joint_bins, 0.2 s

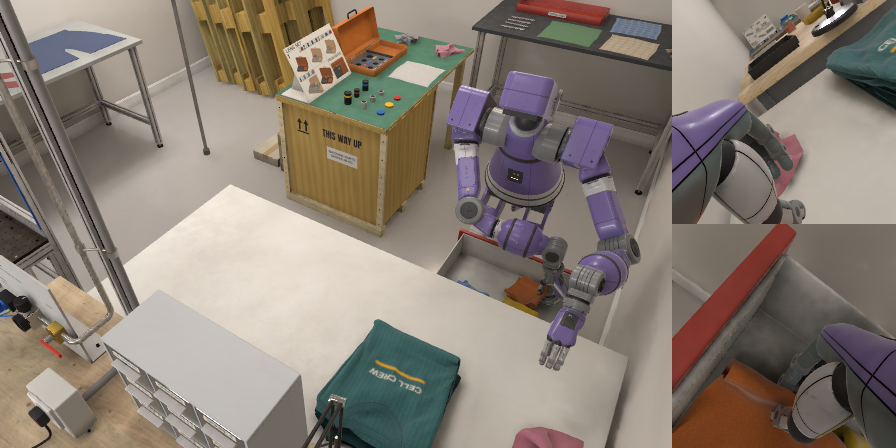R joints 66 -18 -93 73 39 -78 3, 241 226 701, 0 -44 -90, 0 90 -44, 1, tips 16 42 122, 21 59 125, 5 59 124, -13 56 122. L joints 64 39 -19 89 33 -63 16, 658 313 922, 25 0 -97, -97 0 -25, 31, tips 15 -24 124, 21 -70 125, 4 -70 125, -13 -71 122. Torso joints 413. Base. Camera 1580 289 2067, -62 -42 -67, -55 83 -2

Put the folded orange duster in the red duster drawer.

128 128 128 127 128 128 128 65 127 112 131 128 140 129 127 136 129 129 132 127 128 128 128 128 128 128 128 81 128 128 128 128 128 128 128 128 128 128 128 128 128 128 128 128
